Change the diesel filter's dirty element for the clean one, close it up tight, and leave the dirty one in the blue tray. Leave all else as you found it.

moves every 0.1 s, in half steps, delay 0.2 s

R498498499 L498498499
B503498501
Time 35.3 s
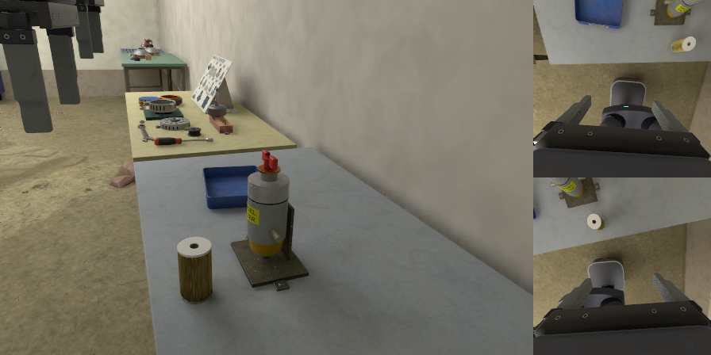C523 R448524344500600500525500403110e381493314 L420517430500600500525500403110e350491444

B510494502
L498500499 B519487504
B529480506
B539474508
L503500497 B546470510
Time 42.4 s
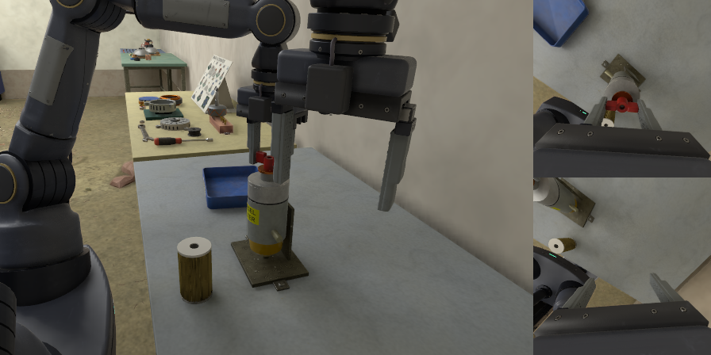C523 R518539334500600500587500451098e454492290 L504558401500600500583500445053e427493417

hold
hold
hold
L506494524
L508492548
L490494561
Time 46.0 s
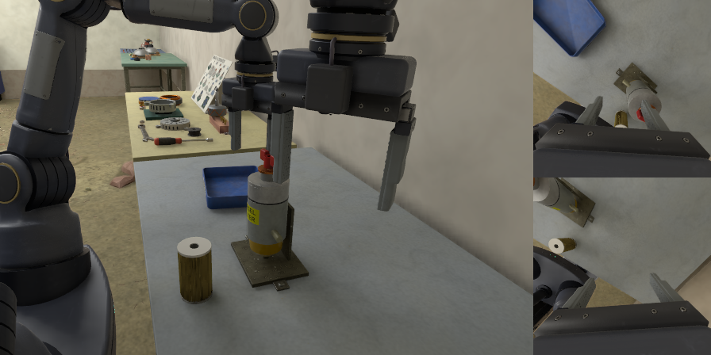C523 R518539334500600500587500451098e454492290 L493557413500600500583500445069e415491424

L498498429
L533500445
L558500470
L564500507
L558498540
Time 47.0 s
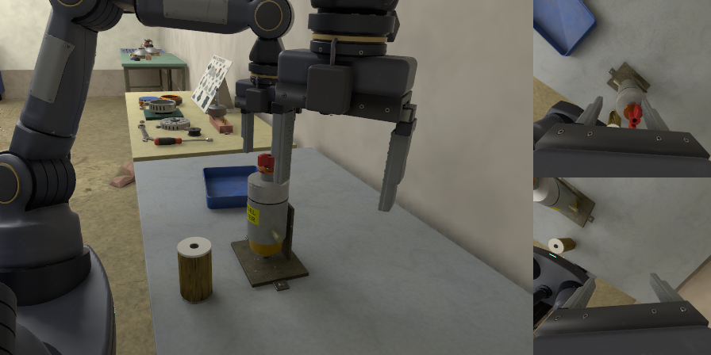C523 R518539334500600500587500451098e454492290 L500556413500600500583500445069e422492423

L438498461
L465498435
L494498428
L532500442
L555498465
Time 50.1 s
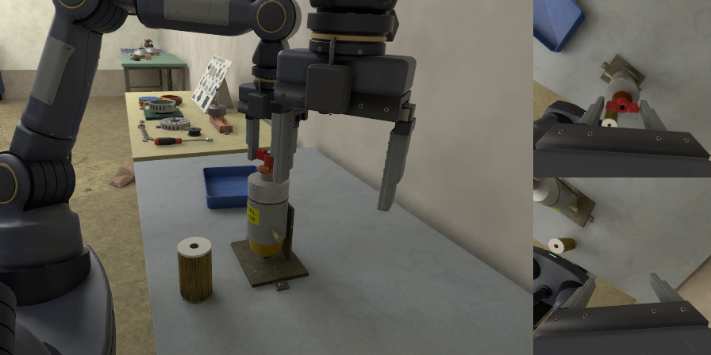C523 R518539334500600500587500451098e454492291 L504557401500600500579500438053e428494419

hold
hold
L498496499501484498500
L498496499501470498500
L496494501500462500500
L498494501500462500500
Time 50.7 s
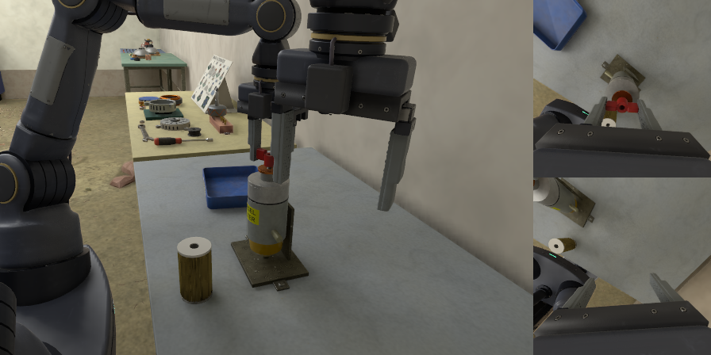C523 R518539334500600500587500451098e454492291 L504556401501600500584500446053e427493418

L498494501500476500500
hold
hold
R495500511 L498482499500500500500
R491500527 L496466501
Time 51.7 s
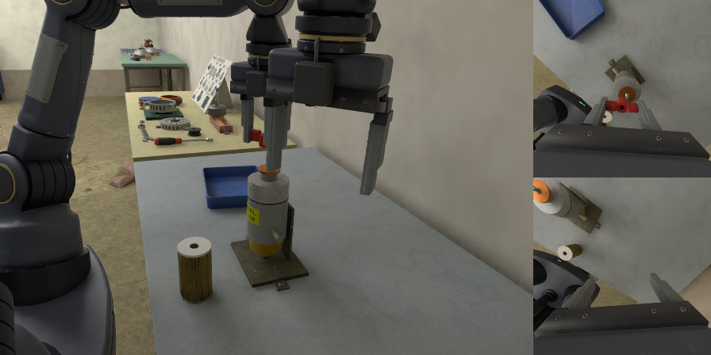C523 R515539348500600500587500451098e458492295 L499548405500600500589500455053e422491420

R475504609 L414526558500538500500
R474504607 L414532560500540500500
R475504603 L417538557500538500500
R476506605 L422554554501536502500
R477506602 L432568548501532502500
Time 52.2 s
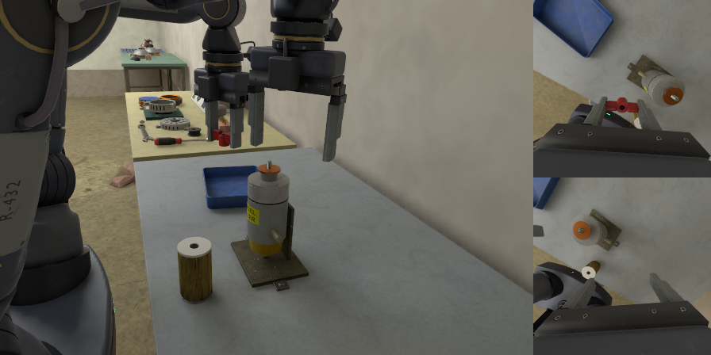C523 R509541376500600500587500451098e467494311 L478556420501600500569499428053e400490429

R479514596 L442586539500528500500
R481524582 L456596528500520500500
R486544560 L473606518500512500500
R491560541 L485610509500506500500
R495572519 L493612502
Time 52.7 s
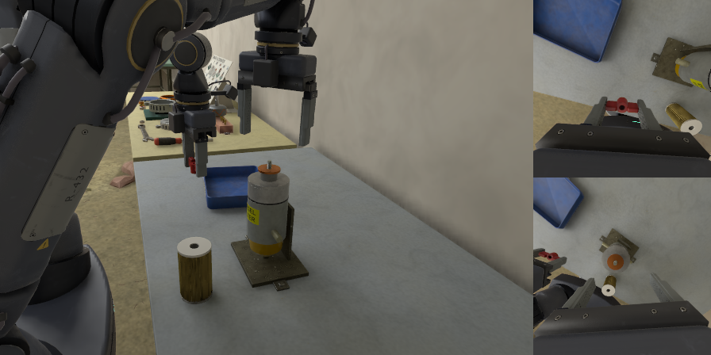C523 R504546398500600499587500451098e471499328 L465578429500600500552500415053e393490432

R496578507 L496608499
R498578499 L499590498
R499572498 L499566498
R499552498 L498542499
R499534498 L498524499
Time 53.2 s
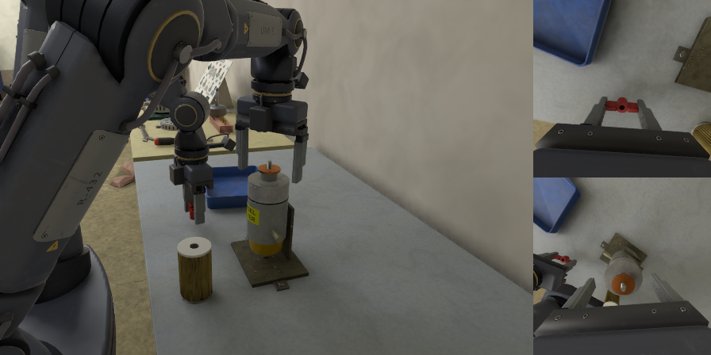C523 R504566402500600500587500451098e474500329 L464603429500600500551500414053e407491432

R499516498 L501510498
hold
hold
L499500498
hold
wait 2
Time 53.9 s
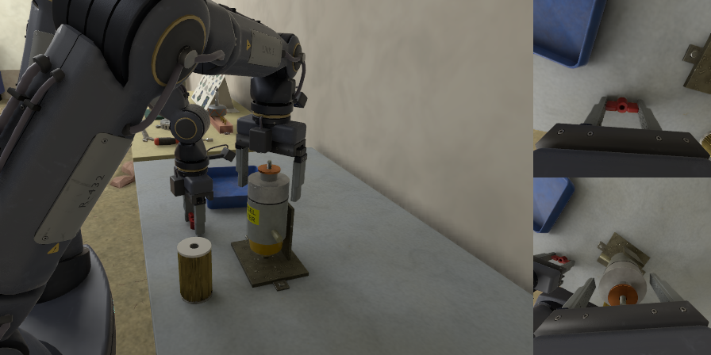C523 R504571401500600500587500451098e475501329 L464607430500600500551500414053e410492432

hold
R499498498
hold
hold
L499498498
hold
hold
hold
R499498496501500498464 L498498499500500500523
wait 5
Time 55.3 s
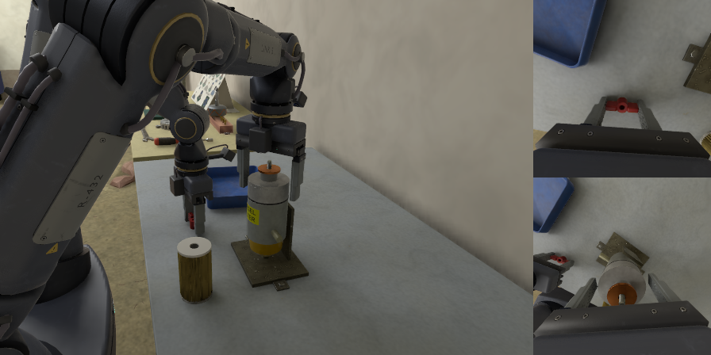C523 R504571401501600500587499451078e474501329 L464606430500600500551500414064e409492432

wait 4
L501500498
L501500496
hold
hold
hold
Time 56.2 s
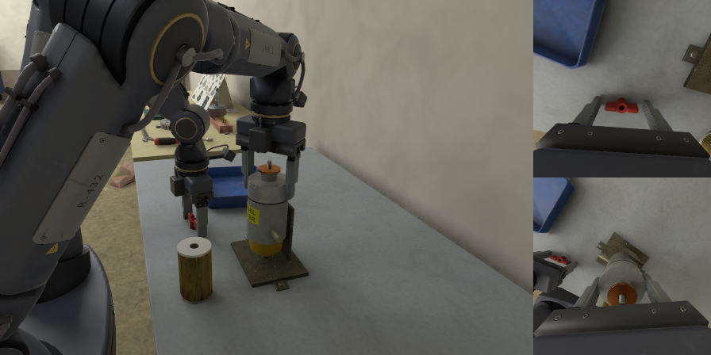C523 R504571401501600500587500451073e474501329 L464607429500600500551500414076e410492432

R499492498
R499484498 L498496499
R498466499 L499482498
R496450499 L499462498
R498434499 L499430498
R499428498 L499404498
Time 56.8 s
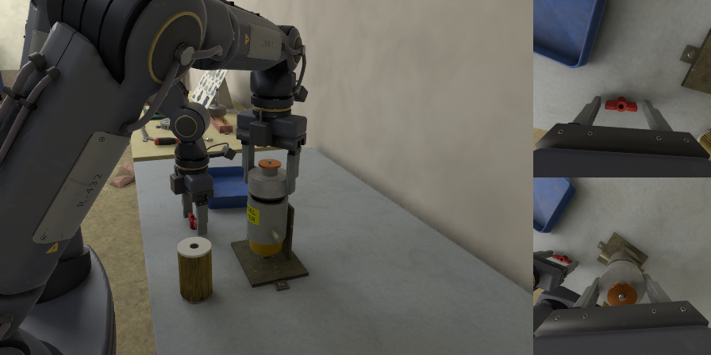C523 R504565401500600500587500451073e473500329 L465603429500600500551500414076e407491432

R499432496 L499388498
R498442493 L499386498
R502456486 L503382497
R504470476 L508386492
R509482459 L519386484
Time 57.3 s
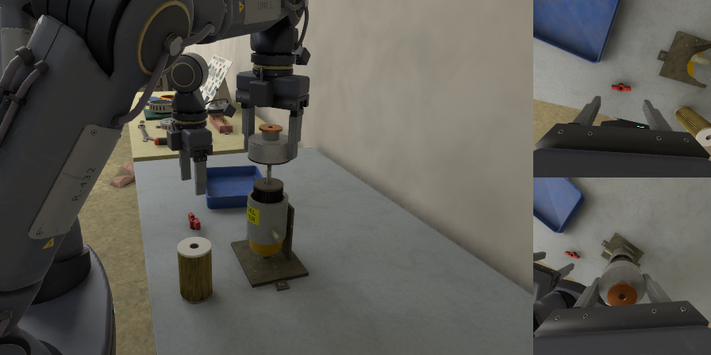C523 R504550400501600500587500451073e471499329 L465576429500600500551500414076e391491432

R510490445 L529392475
R512494429 L547404463502502501500
R514496417 L564420453
R516496409 L579444442
R518496408 L588466434
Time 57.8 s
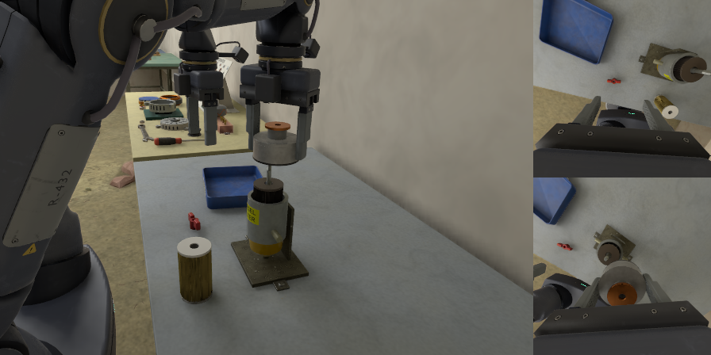C523 R507548383501600500587500451073e469495317 L476548421500600500551500414076e396490431

R519496404 L593482429
R517496405 L590492433
R516496407 L582510439
R516496407 L569530448
R515496413 L544558466
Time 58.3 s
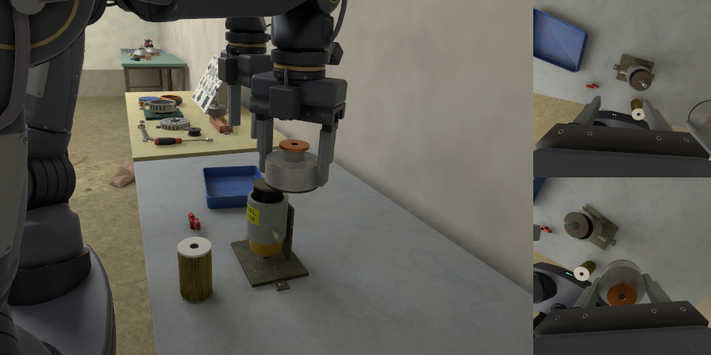C523 R512548361501600500587500451073e461493301 L497546406500600501551501414076e421492422

R514496417 L524578481
R511496433 L507586496
R510496447 L500582500
R505496464 L498566501
R502498478 L498546501
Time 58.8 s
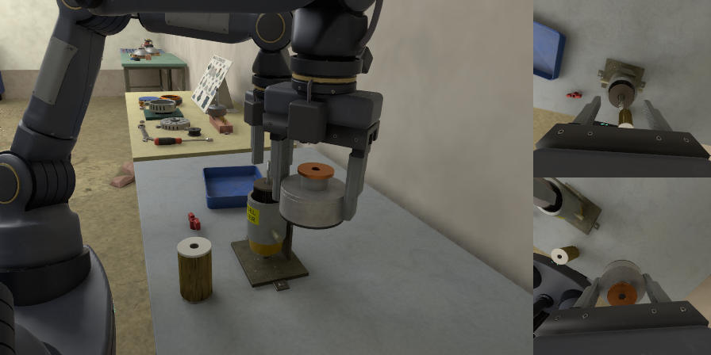C523 R516548341500600500587500451073e455492292 L504564401500600501550501414076e429494420

R499496489 L498524501
L498508501
hold
hold
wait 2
R497498503 L496498501
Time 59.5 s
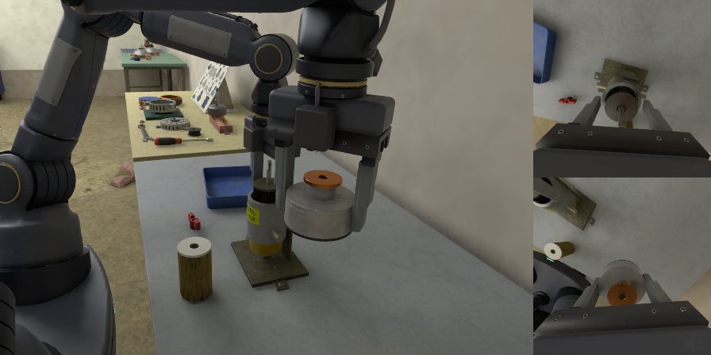C523 R517548338500600500587500451073e454492291 L504571401500600500550500414076e430495421

hold
hold
hold
L498498501500500500471
hold
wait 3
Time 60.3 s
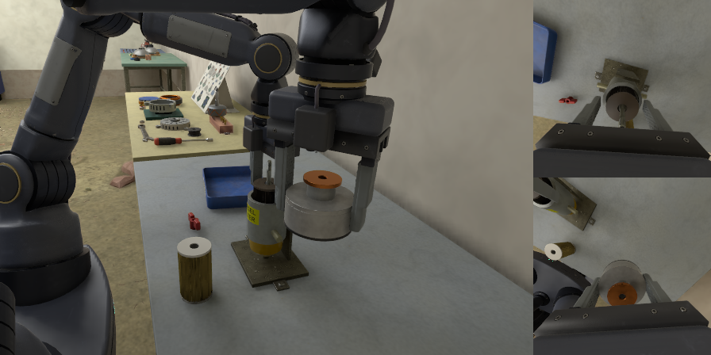C523 R517548339500600500587500451073e454492291 L504571401500600500550500414064e430495421

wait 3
L498488499
L498476499
L498460499
L498448499
L498430501
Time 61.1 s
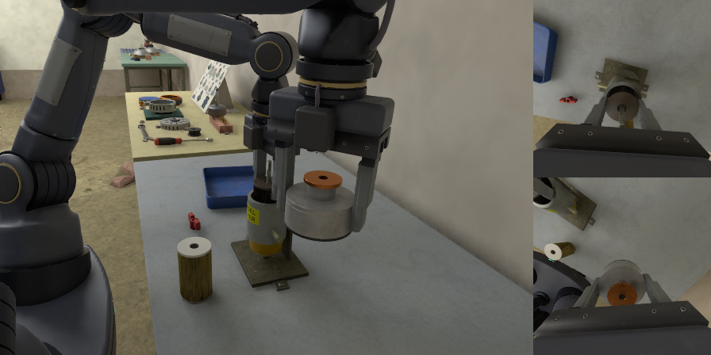C523 R517548339500600500587500451073e454492291 L504569401500600500551501414052e429495421

L498406501
L498396499
L498396499
L498400499
L498404501
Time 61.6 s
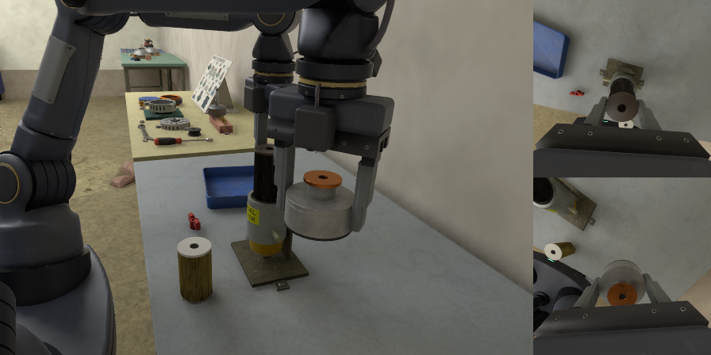C523 R517548339500600500587500451073e454492291 L504549401500600500551500414052e428494419

L494420509
L492444523
L485476548
L479500571
L472518590
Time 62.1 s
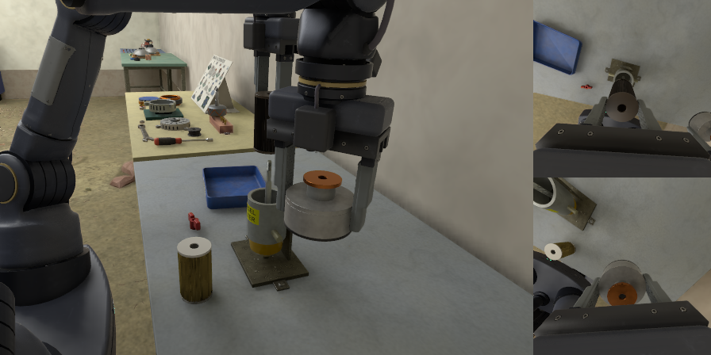C523 R517548339500600500587500451073e454492291 L503530404500600500550500414052e429494419

L469526602
L466530605
L467528603500500500500
L468528605
L469528603
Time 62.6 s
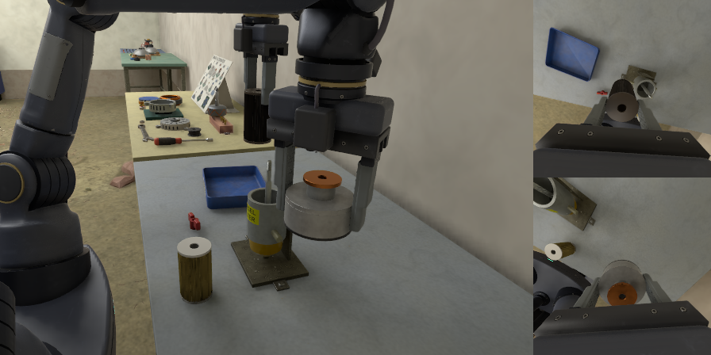C523 R517548339500600500587500451073e454492291 L496535428500600500551500414052e418493428

L469528603
L469530603
L470536600
L469548593
R498496499 L474564584
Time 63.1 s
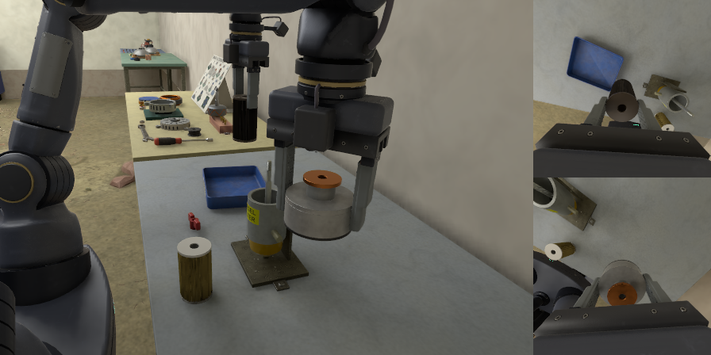C523 R517548339500600500587500451073e454492291 L489544455500600500551500414052e413493435

L477578571
L482592553
L489600534
L493604519
L496600507
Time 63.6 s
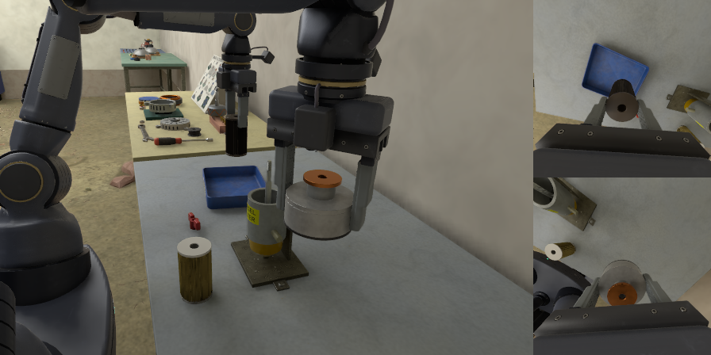C523 R517548339500600500587500451073e454492291 L483563474500600500550500414052e414496440

L498580499
L499556498
L499534498
L498522499
hold
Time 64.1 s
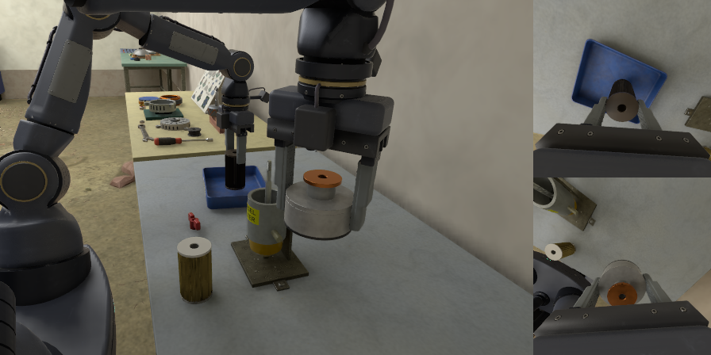C523 R517548339500600500587500451073e454492291 L483585475500600500550500414052e418498442

hold
L499498498
hold
L498492499
hold
hold
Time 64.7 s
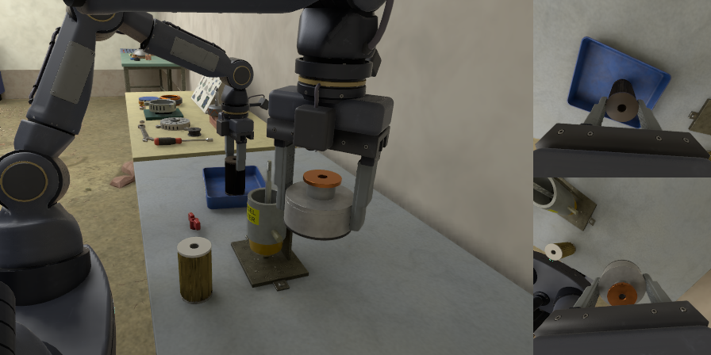C523 R517548339500600500587500451073e454492291 L483587475500600500550500414052e418498442

hold
hold
L498504499500500500527
hold
hold
hold
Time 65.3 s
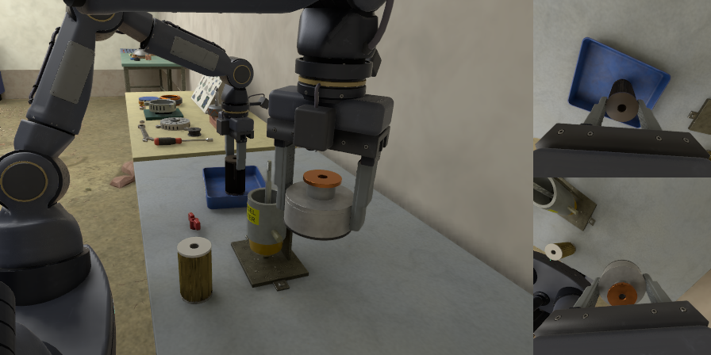C523 R517548339500600500587500451073e454492291 L483587475500600500550500414052e418498443

hold
hold
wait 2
L499486498
L499468498498500499500
L499434498
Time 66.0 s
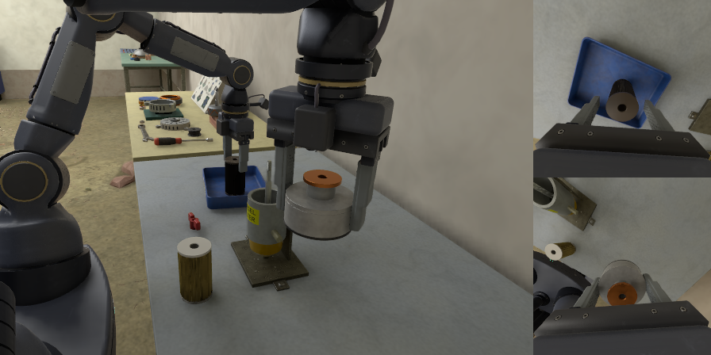C523 R517548339500600500587500451073e454492291 L483587475500600500550500414079e418498442

L498408499
L499392498
L499388498
L498392493
L496402484
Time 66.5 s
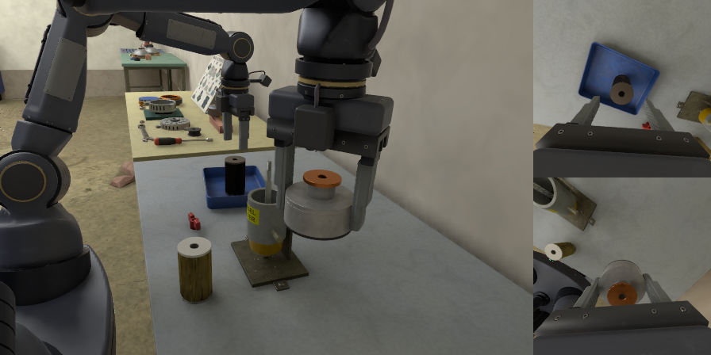C523 R517548339500600500587500451073e454492291 L483567475500600499551499414079e413496440

L495422464
L493452438
L492476411
L489492394
L489500385
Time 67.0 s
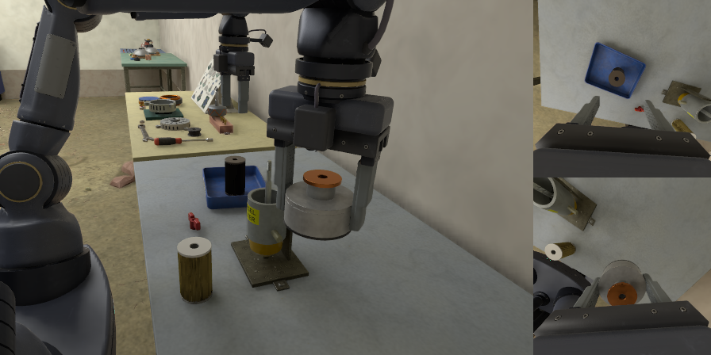C523 R517548339500600500587500451073e454492291 L482547466500600499551499414079e409493436

L489502385
L489500385
L488500387
L489500385
L488500387
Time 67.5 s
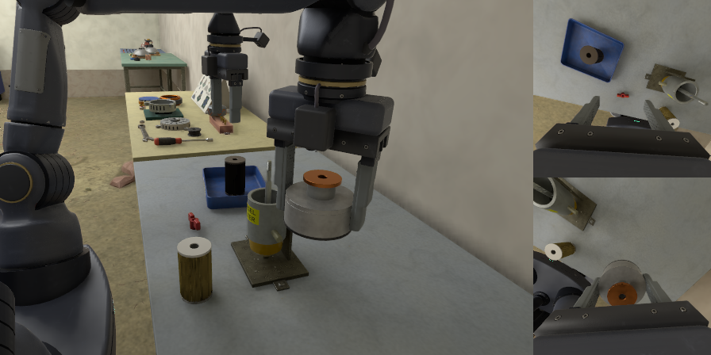C523 R517548339500600500587500451073e454492291 L480547434500600500551500414079e401491432

L488500387
L489500385500500500500
L489500385
L489500385
L489500385
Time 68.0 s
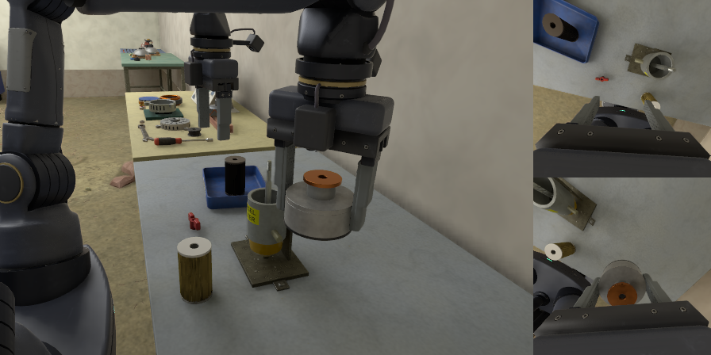C523 R517548339500600500587500451073e454492291 L478548408500600500551500414079e402490429

L490504388
L490516404
L492530421
L493550448
L496568476
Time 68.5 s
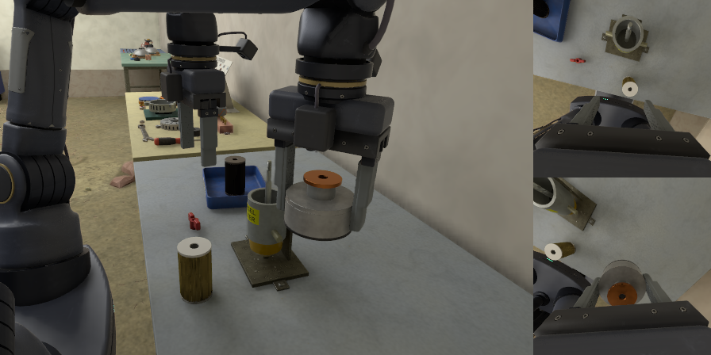C523 R517548339500600500587500451073e454492291 L475551379500600500551500414079e410489422

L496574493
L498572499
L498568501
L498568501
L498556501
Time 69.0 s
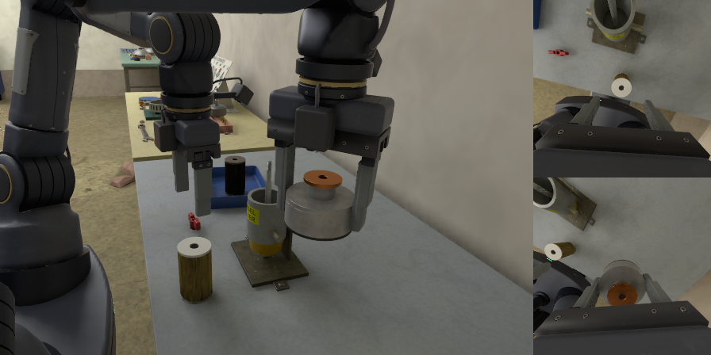C523 R517548339500600500587500451073e454492291 L475567375500600500551500414079e414489420

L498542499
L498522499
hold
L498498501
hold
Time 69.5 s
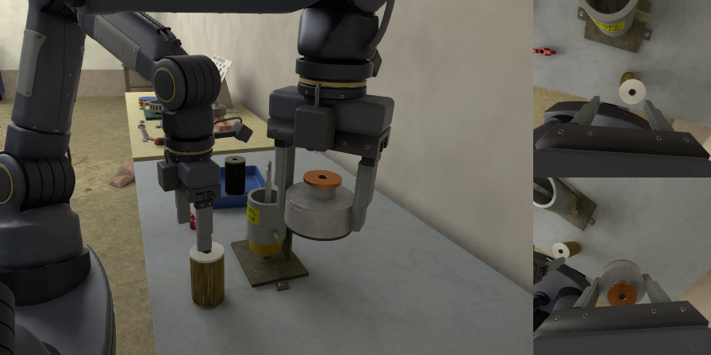C523 R517548339500600500587500451073e454492291 L475578375500600500551500414079e417490419

L500500500
L509504496
L517510492
L517526492
L512542495500498500500
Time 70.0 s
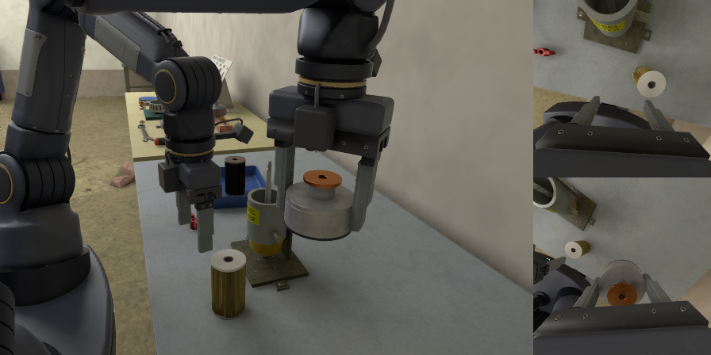C523 R517548339501600500587500451073e454492291 L476579375500600500551500414079e419490418

L504544499
L500534500
L497536503
L497536503
hold
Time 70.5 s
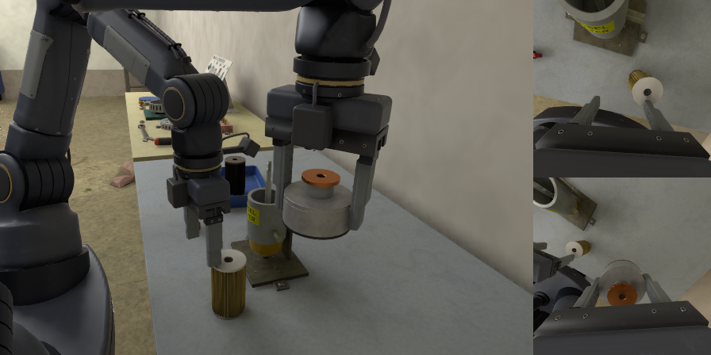C523 R516548339501600500587499451073e454492291 L479584374503600497551496414078e421491418

hold
R504496493 L497522503
R506496485 L497510503
R512496470499500502500 L499490502
R515496458 L500470500
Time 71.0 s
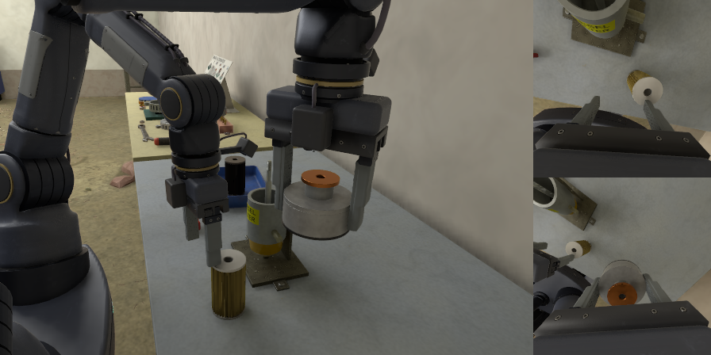C523 R517548338501600500587500451073e454492291 L479584374503600496551495414079e421491418

R515496452 L508462494
R512494456 L516470488
R509496467 L532486480
R508498479 L544496474
L539502477
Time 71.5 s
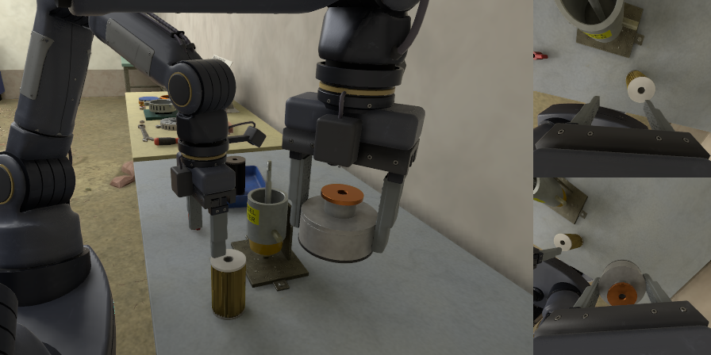C523 R521548328500600500587500451073e453492289 L482578372500600500551500414079e424492416

R499496498 L527502484
L512500493
hold
hold
hold
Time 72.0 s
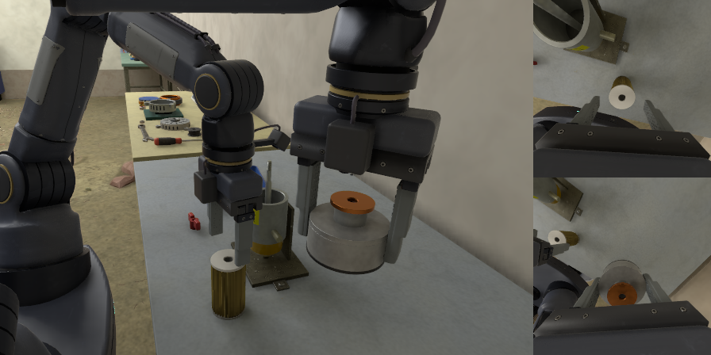C523 R521548326500600500587500451073e452492289 L490578368500600500551500414079e430494412

L498508499
L500518500
L502534501
L502542501
L502540501
L500528500
